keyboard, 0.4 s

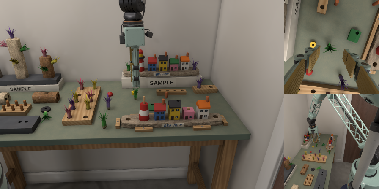R -35 432 983, 2 100 -9, 14 -9 -99, 68. Base. Camera 544, 0 46 89, 100 1 0

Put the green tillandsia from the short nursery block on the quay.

> a1 f21 e2
